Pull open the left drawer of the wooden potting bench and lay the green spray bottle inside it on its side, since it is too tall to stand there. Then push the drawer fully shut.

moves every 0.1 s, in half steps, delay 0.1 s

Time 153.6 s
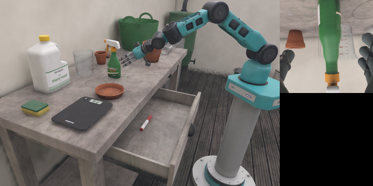C527 R484589525427559534457500410089t500447622i519552623m500551623r481552623

R488510503t500504499i500494500m500494500r500494500
R477518504t500504500i500494500m500494500r500494500
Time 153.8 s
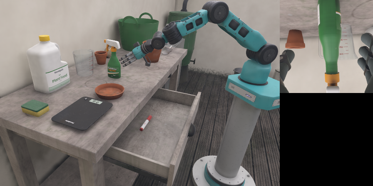C527 R483589525427559534457499410087t500448622i519550623m500550623r481551623

R467526507t500503500i500494500m500494500r500494500
R460532511i500494500m500494500r500494500
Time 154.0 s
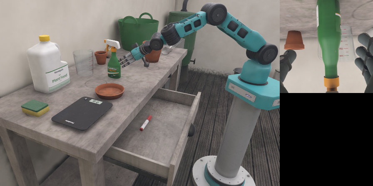C527 R481591526427559534457500410080t500451621i519546623m500546623r481547623

R457536513t500503500i500494500m500494500r500494500
R456536516t500504500i500494500m500494500r500494500
